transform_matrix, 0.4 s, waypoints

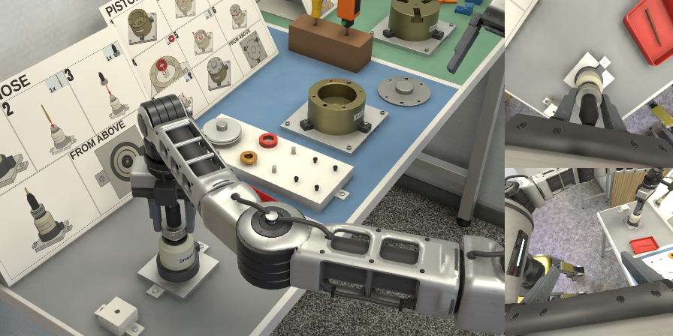R 275 -78 1197, 3 74 -67, 100 2 6, 110. L 590 286 962, 0 0 -100, -79 -62 0, 42. Camera -111 851 1815, 53 -56 -64, -73 -68 -1
right matrix: -0.058 0.998 0.027 0.275 0.673 0.019 0.740 -0.078 0.738 0.061 -0.673 1.197; gripper: 0.110
left matrix: 0.616 -0.788 -0.003 0.590 -0.788 -0.616 -0.001 0.286 -0.001 0.003 -1.000 0.962; gripper: 0.042

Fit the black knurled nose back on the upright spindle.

right matrix: -0.058 0.998 0.027 0.276 0.673 0.019 0.740 -0.078 0.737 0.061 -0.673 1.197
left matrix: -0.283 -0.959 -0.003 0.590 -0.959 0.283 0.002 0.286 -0.001 0.003 -1.000 0.961; gripper: 0.030
